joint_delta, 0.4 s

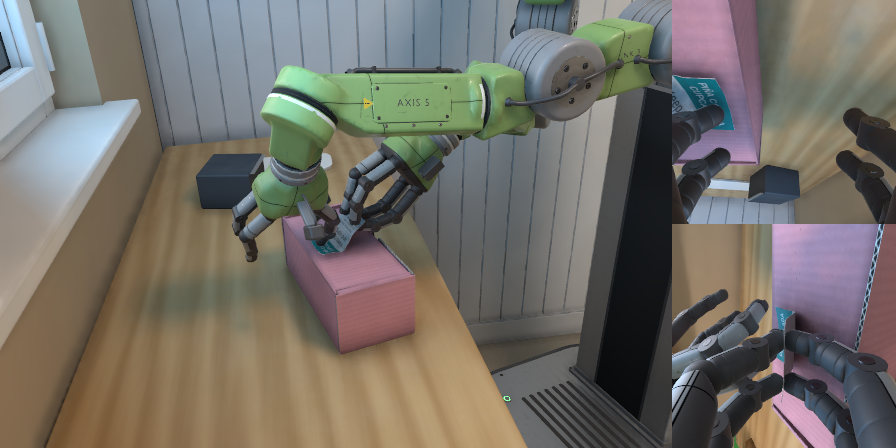R joints -40 -11 45 80 -10 -84 -120, 582 49 934, 82 0 -58, -58 -4 -82, 0, tips 18 -5 146, 18 7 146, -18 5 146, -18 -7 146. L joints -3 46 25 26 68 -114 -136, 689 37 921, 3 -50 -86, 100 2 3, 86, tips 18 50 146, 18 -51 146, -18 -50 146, -18 50 146. Torso joints 683. Base. Camera 871 774 1326, -30 -84 -46, -93 36 -6

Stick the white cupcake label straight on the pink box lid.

R500501500499500499500500t500503499i500496499m500497499r500503499 L501496497503496505494499t500499500i500501501m500500500r500500500 B500500500
